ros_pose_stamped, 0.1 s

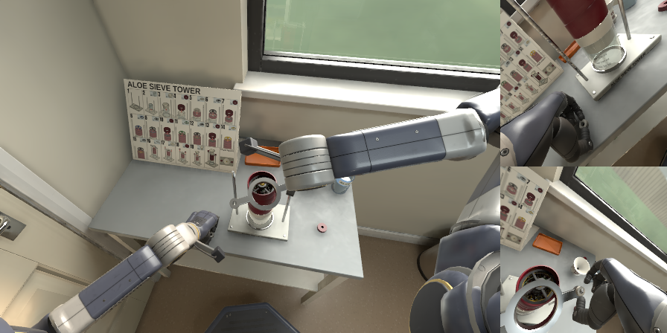R 401 -142 238, 0 1 -100, 87 -50 0, 15, tips 17 26 107, 18 68 108, 6 44 66, -10 41 59, -21 41 54. L 383 93 -3, 1 0 -100, -91 42 -1, 6, tips 17 -31 107, 18 -60 108, 6 -44 74, -10 -40 66, -22 -39 60. Base. Head -5 52. Camera 108 -7 684, 62 -6 -78, -9 -100 0
right_pose: {position: {x: 0.4007, y: -0.1424, z: 0.2384}, orientation: {x: -0.865, y: -0.502, z: -0.003, w: 0.002}}
right_gripper: {position: 0.0152}
right_thumb: {thumb_x: 0.0174, thumb_y: 0.0256, thumb_z: 0.1069}
right_index: {index_x: 0.0176, index_y: 0.0676, index_z: 0.1077}
right_middle: {middle_x: 0.0064, middle_y: 0.0441, middle_z: 0.0660}
right_ring: {ring_x: -0.0095, ring_y: 0.0414, ring_z: 0.0592}
right_little: {little_x: -0.0214, little_y: 0.0406, little_z: 0.0535}
left_pose: {position: {x: 0.3833, y: 0.0926, z: -0.0033}, orientation: {x: -0.539, y: 0.842, z: -0.002, w: 0.002}}
left_gripper: {position: 0.0059}
left_thumb: {thumb_x: 0.0172, thumb_y: -0.0307, thumb_z: 0.1066}
left_index: {index_x: 0.0182, index_y: -0.0596, index_z: 0.1085}
left_middle: {middle_x: 0.0062, middle_y: -0.0436, middle_z: 0.0744}
left_ring: {ring_x: -0.0100, ring_y: -0.0399, ring_z: 0.0656}
left_little: {little_x: -0.0215, little_y: -0.0387, little_z: 0.0596}
base: {forward: 0.0000, left: 0.0000, turn_left: 0.000}
head: {pan: -0.089, tilt: 0.900}

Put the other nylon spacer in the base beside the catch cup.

right_pose: {position: {x: 0.4003, y: -0.1421, z: 0.2544}, orientation: {x: -0.865, y: -0.502, z: -0.003, w: 0.002}}
right_gripper: {position: 0.0175}
right_thumb: {thumb_x: 0.0168, thumb_y: 0.0243, thumb_z: 0.1068}
right_index: {index_x: 0.0171, index_y: 0.0705, index_z: 0.1075}
right_middle: {middle_x: 0.0064, middle_y: 0.0437, middle_z: 0.0726}
right_ring: {ring_x: -0.0096, ring_y: 0.0416, ring_z: 0.0612}
right_little: {little_x: -0.0213, little_y: 0.0402, little_z: 0.0556}
left_pose: {position: {x: 0.3832, y: 0.0928, z: -0.0036}, orientation: {x: -0.539, y: 0.842, z: -0.001, w: 0.002}}
left_gripper: {position: 0.0030}
left_thumb: {thumb_x: 0.0177, thumb_y: -0.0330, thumb_z: 0.1050}
left_index: {index_x: 0.0183, index_y: -0.0568, index_z: 0.1063}
left_middle: {middle_x: 0.0062, middle_y: -0.0436, middle_z: 0.0715}
left_ring: {ring_x: -0.0100, ring_y: -0.0404, ring_z: 0.0631}
left_little: {little_x: -0.0205, little_y: -0.0397, little_z: 0.0576}
base: {forward: -0.0001, left: 0.0000, turn_left: 0.000}
